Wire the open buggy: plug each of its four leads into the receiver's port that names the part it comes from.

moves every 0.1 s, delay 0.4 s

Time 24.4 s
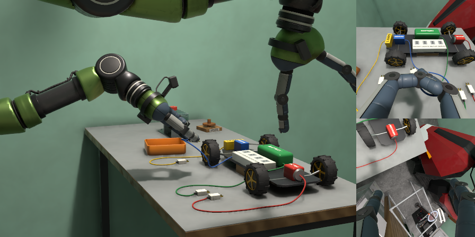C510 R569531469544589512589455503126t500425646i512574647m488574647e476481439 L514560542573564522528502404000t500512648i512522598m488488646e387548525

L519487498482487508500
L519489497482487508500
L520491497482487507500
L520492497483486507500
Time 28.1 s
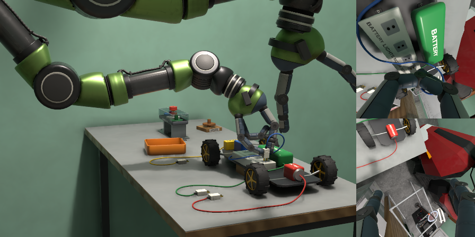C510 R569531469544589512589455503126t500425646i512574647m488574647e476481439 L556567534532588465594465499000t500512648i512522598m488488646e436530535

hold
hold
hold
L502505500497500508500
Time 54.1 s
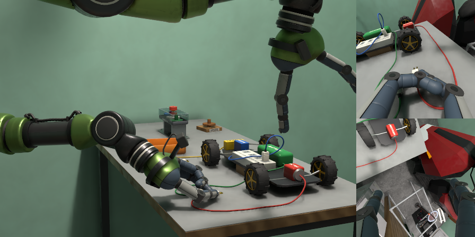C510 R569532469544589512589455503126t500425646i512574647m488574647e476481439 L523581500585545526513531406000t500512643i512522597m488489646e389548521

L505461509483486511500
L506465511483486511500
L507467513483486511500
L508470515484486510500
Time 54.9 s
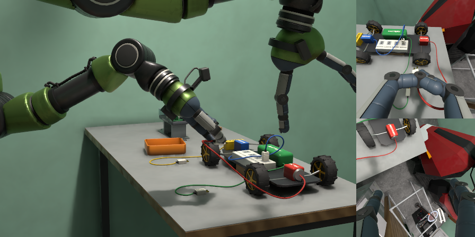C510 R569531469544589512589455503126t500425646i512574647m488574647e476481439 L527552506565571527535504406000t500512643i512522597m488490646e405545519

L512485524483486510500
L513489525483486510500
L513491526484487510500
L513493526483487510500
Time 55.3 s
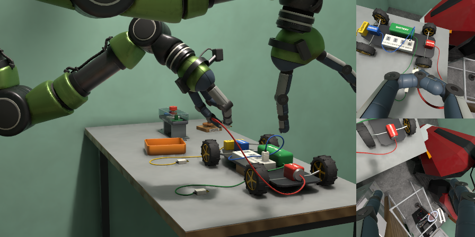C510 R569531469544589512589455503126t500425646i512574647m488574647e476481439 L530545512552583521549492413000t500512643i512522597m488490646e417541521

L514495526483487510500
L514497526483486510500
L514498527484486510500
L514500527484486510500
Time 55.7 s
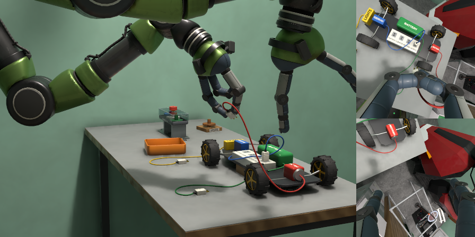C510 R569531469544589512589455503126t500425646i512574647m488574647e476481439 L535541520538592511564483425000t500512643i512522597m488490646e427536525

L514502528484487510500
L515505527483487510500
L516509527483487510500
L516514525483486510500
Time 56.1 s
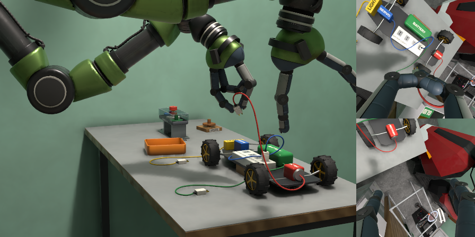C510 R569531469544589512589455503126t500425646i512574647m488574647e476481439 L539540527527596499575478438000t500512643i512522597m488490646e436531530

L515520523483486510500
L514527518483486510500
L513533513484487510500
L510538506485488510500
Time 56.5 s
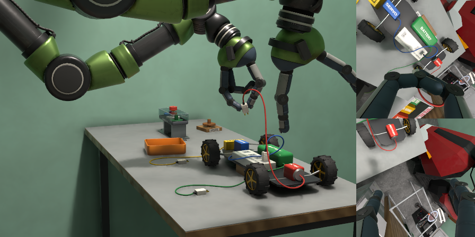C510 R569531469544589512589455503126t500425646i512574647m488574647e476481439 L545542537515597482588478457000t500512643i512522597m488490646e443525537

L508541501486489509500
L505538496490492506500
L503531494495495503500
L501518495
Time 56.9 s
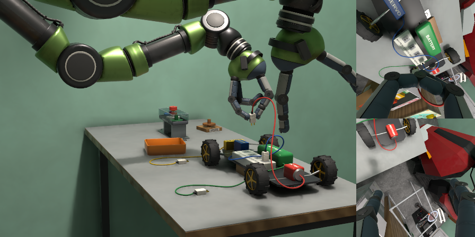C510 R569531469544589512589455503126t500425646i512574647m488574647e476481439 L550550544507593464596483475000t500512643i512522597m488490646e447518543

hold
L498501498
hold
hold
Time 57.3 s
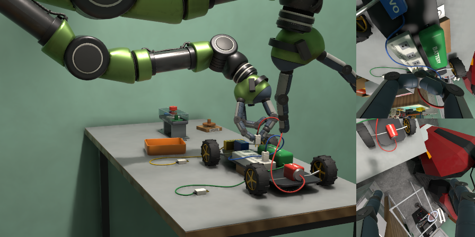C510 R569532469544589512589455503126t500425646i512574647m488574647e476481439 L552563543503588453599490487000t500512643i512522597m488490646e450515545

L499499499
L499500499499500500500
L498503498497500499500
L499505496496500499500
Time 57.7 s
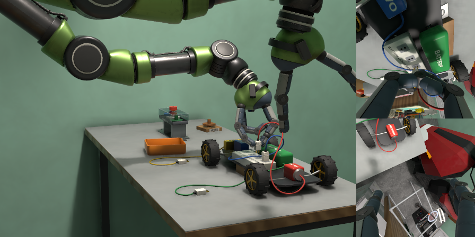C510 R569531469544589512589455503126t500425646i512574647m488574647e476482439 L553566543503588453599490488000t500512643i512522597m488490646e450515545

L499505494496500500500
L501502491
L502500490499500500500
L502499489
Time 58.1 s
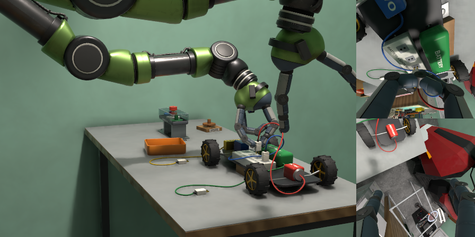C510 R569531469544589512589455503126t500425646i512574647m488574647e476481439 L553566543504588452599489488000t500512643i512522597m488490646e450515545

L502498489
L501498492
L500498497
L498498502
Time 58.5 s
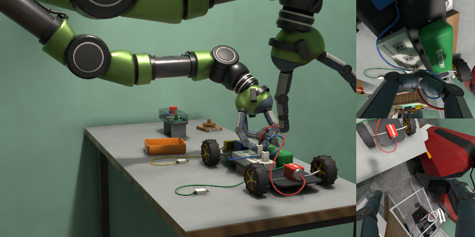C510 R569531469544589512589455503126t500425646i512574647m488574647e476481439 L553568540503586449599489488000t500512643i512522597m488490646e451514545

L496498505
L496498506
L496498505
L497498503
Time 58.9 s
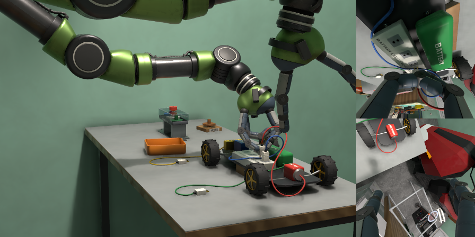C510 R569531469544589512589455503126t500425646i512574647m488574647e476481439 L554567538504586449599489488000t500512643i512522597m488490646e451514544

L497498501
hold
hold
hold
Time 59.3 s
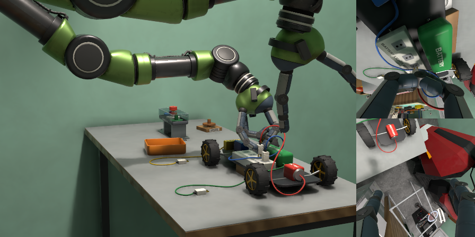C510 R569531469544589512589455503126t500425646i512574647m488574647e476481439 L553567540504586449599489488000t500512643i512522597m488490646e451514545

L498499499501500500500
L498499499502499500500
hold
L498500499
L499501499
L499503499
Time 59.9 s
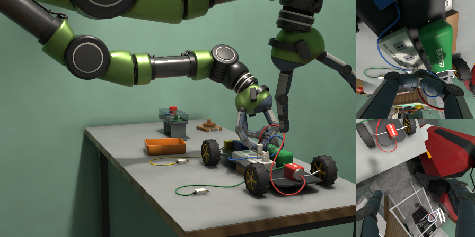C510 R569531469544589512589455503126t500425646i512574647m488574647e476481439 L553567541504586449599489488000t500512643i512522597m488490646e450514545

L499503499
L499504498
L499505498
L499506498
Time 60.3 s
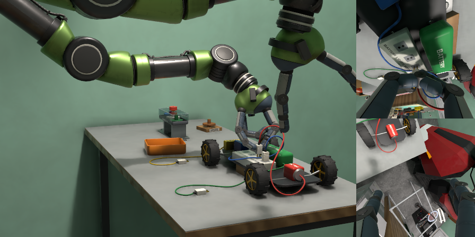C510 R569531469544589512589455503126t500425646i512574647m488574647e476481439 L553568541504587450599489489000t500512643i512522597m488490646e450515544

L498506498
hold
hold
L499505498499500505500
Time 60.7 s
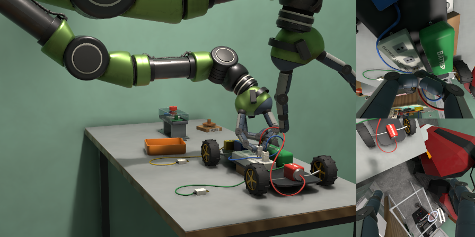C510 R569531469544589512589455503126t500425646i512574647m488574647e476481439 L553568541504587450599489489000t500513643i512522597m488490645e450515544

L501505499497500509500
L502505499496501512500
L501505499496501511500
L499504499498500508500
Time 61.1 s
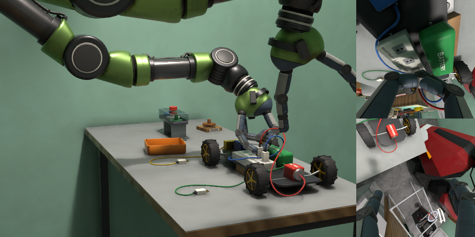C510 R569531469544589512589455503126t500425646i512574647m488574647e476481439 L553569541505587450599488489000t500513643i512522597m488490645e451515545

L498504499500500502500
L496504498503500496500
L495504497504500492500
L493504497505500489500
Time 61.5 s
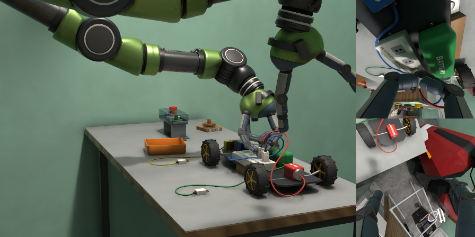C510 R568531469545589512589455503126t500425646i512574647m488574647e476481439 L554570541496585447599497489000t500513643i512522597m488490645e459502547

L493504496506500487500
L492504495507500483500
L492504495507500483500
hold
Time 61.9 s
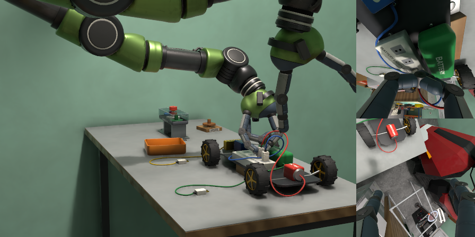C510 R568531469544589512589455503126t500425646i512574647m488574647e476481439 L554570541496585448599498489000t500512643i512522597m488490645e458504547

L497504497501500498500
L501504499497500509500
L502504500494500515500
L502504500494500515500
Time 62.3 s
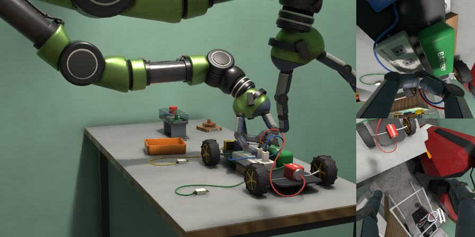C510 R569531469544589512589455503126t500425646i512574647m488574647e476481439 L553570540509588453598484488000t500513643i512522597m488490645e446520543

L502504500495500513500
L502504499496500511500
L503504500497500510500
L501504499498500508500e534437510
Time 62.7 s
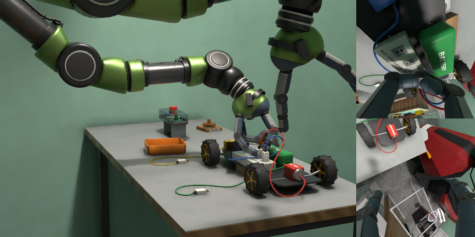C510 R568531469544589512589455503126t500425646i512574647m488574647e476481439 L553570540508587452598485488000t500513643i512522597m488491645e448517544

L499503499e526451507
L499504499501499501500t500495499e507488501
L498504499502499497500t500495500e485532494
L496503498503499494500t500496501e473554490
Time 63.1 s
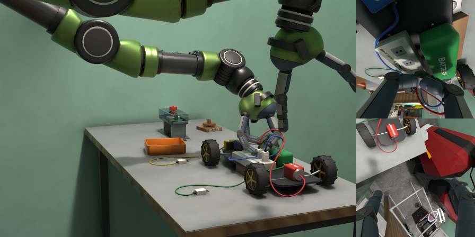C510 R568531469545589512589455503126t500425646i512574647m488574647e476481439 L554571540497585448599496489000t500511642i512522597m488489645e458503547

L494503498504500492500t500496501
L494504497504500491500
L494505497504500490500t500494499m500519492
L493505496506500486500
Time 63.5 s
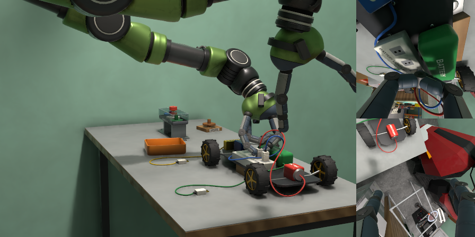C510 R568531469544589512589455503126t500425646i512574647m488574647e476481439 L554571541493584446599501489000t500509642i512522597m488486646e462496548

L492505496507500484500
L493506495505500487500
L495506496502500495500
L499506497498500506500
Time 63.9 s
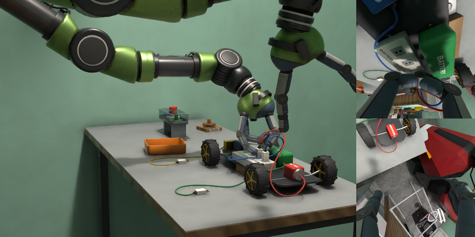C510 R569531469544589512589455503126t500425646i512574647m488574647e476481439 L554570541502587450599491489000t500511644i512522597m488488646e453512545

L501506498495501514500
L502506498494501515500
L501505499496500512500
L499506498499500505500
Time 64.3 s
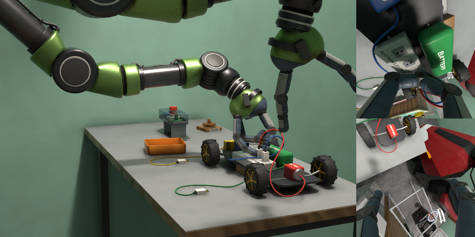C510 R569531469544589512589455503126t500425646i512574647m488574647e476481439 L553570541516588455597477488000t500513646i512522597m488491645e444522542

L497505498501500500500
L496502498
L496500499
L497499499
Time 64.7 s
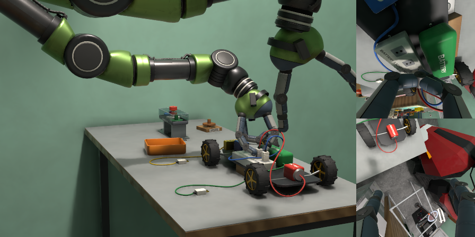C510 R568531469544589512589455503126t500425646i512574647m488574647e476481439 L553570541504586450599489489000t500512645i512522597m488489646e452513545

hold
hold
Lt500507500m500493500
Lt500511499m500490498
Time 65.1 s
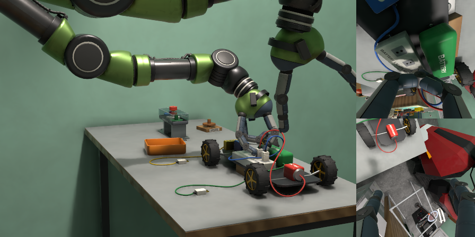C510 R569531469544589512589455503126t500425646i512574647m488574647e476481439 L553570541504587450599489489000t500513645i512522597m488490645e451514545

Lt500514499
Lt500509499m500489498
Lt500501501m500490501
Lt500496502m500494502
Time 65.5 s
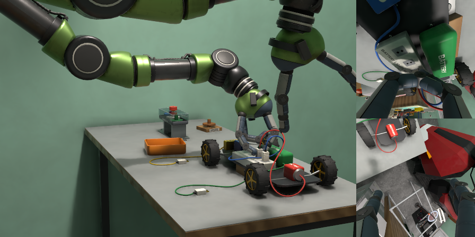C510 R569531469544589512589455503126t500425646i512574647m488574647e476481439 L553570541504587450599489489000t500514646i512522597m488490645e451515545

Lt500492503
hold
Lm500501501
hold
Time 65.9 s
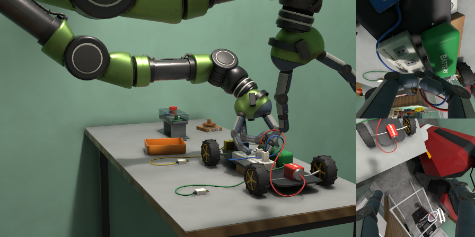C510 R569531469544589512589455503126t500425646i512574647m488574647e476481439 L553570541504587450599490489005t500523644i512522597m488479643e450515545

hold
hold
L496488502
L495475506501501499500
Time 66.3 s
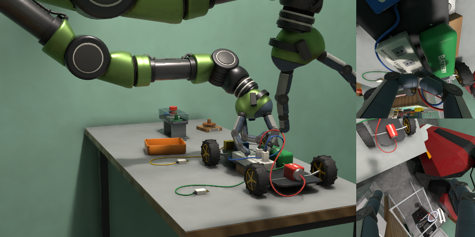C510 R569531469544589512589455503126t500425646i512574647m488574647e476481439 L553570541504587450599489489002t500517647i512522597m488475645e451514545

L493459512504503497500
L492448514507506495500
L490446515511509493500
L489449515514511492500
L486455513517513490500
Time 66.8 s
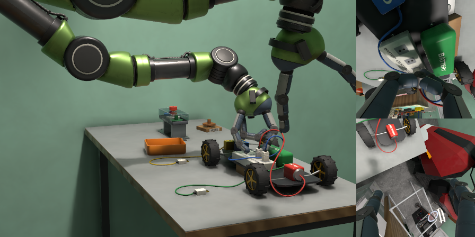C510 R569532469544589512589455503126t500425646i512574647m488574647e476482439 L553568542504587451599489489001t500516648i512522597m488475646e450515545

L482461512517513490500
L476468511517514489500
L472475510517513490500
L469482508517514490500
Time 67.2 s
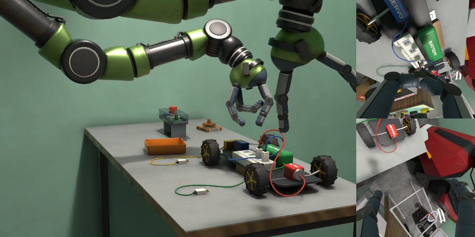C510 R569531469544589512589455503126t500425646i512574647m488574647e476482439 L550551547507591460596484479000t500515647i512522597m488475646e448517546

L467488507517514490500
L466494506517514490500
L466498505517513489500
L466501504517513490500
